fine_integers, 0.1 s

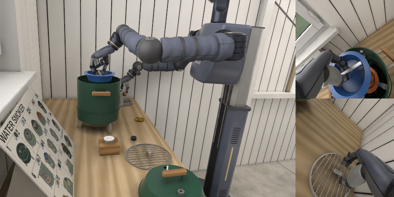R 493 -405 812, 0 1 -100, 98 20 0, 34, tips 15 22 124, 23 72 125, 6 72 125, -10 40 66, -21 39 60. L 599 7 1037, 0 1 -100, -98 -22 0, 7, tips 15 -36 124, 23 -57 125, 6 -58 125, -10 -43 56, -22 -41 51. Base. Camera 474 1062 1251, -11 -95 -30, -99 9 8
49261,-40510,81173,-19862,-24295,-80,3420,1478,2242,12444,2335,7161,12536,583,7163,12509,-978,4032,6586,-2150,3919,5981,59858,729,103660,-24439,19620,75,686,1482,-3557,12402,2305,-5730,12490,636,-5755,12465,-1003,-4325,5573,-2179,-4145,5070,0,0,0

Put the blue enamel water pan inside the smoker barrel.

49217,-40469,81221,-19862,-24299,-83,3457,1462,2183,12444,2332,7171,12539,581,7183,12515,-986,3973,6573,-2053,3919,5942,59946,293,103167,-24434,19634,-2,0,1606,-5364,11788,2187,-4864,12168,573,-4889,12071,-1033,-4267,5595,-2140,-4145,5069,5,0,-1
